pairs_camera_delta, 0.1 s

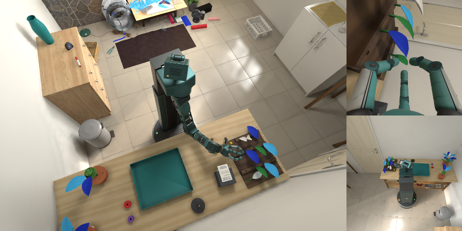R 494 287 1362, 96 29 -1, 0 -3 -100, 28, tips 0 -22 152, 19 11 152, -20 11 152. Base. Camera 1478, -1 -40 -92

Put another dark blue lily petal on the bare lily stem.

position x=+15 y=-2 z=+15 rotation rx=+0.1 ry=+0.0 rz=-0.7 grip=-1 thumb thumb_x=+0 thumb_y=+0 thumb_z=+0 index index_x=+0 index_y=+0 index_z=+0 middle middle_x=+0 middle_y=+0 middle_z=+0 | base forward=+0 left=+0 turn_left=+0.0
